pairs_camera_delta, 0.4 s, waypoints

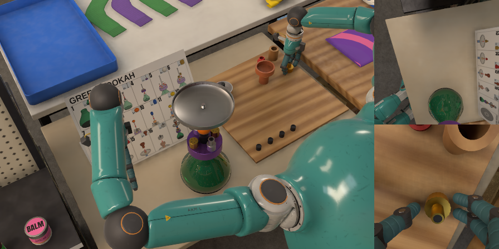R 396 -225 1739, 5 65 76, 58 -64 50, 44, tips 0 -31 145, 12 30 147, -12 30 147. L -172 93 1186, 5 64 76, -31 -72 63, 126, tips 0 102 126, 12 -100 130, -12 -103 128. Base. Camera 1231, -5 -64 -76

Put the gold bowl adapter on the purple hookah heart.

R: position x=+0 y=+0 z=+0 grip=-7 thumb thumb_x=+0 thumb_y=+5 thumb_z=+0 index index_x=+0 index_y=-5 index_z=+0 middle middle_x=+0 middle_y=-5 middle_z=+0 | L: position x=-4 y=+5 z=+0 rotation rx=-0.1 ry=-0.2 rz=+0.1 thumb thumb_x=+0 thumb_y=+0 thumb_z=+0 index index_x=+0 index_y=-1 index_z=-1 middle middle_x=+0 middle_y=+0 middle_z=+0 | base forward=+0 left=+0 turn_left=+0.0
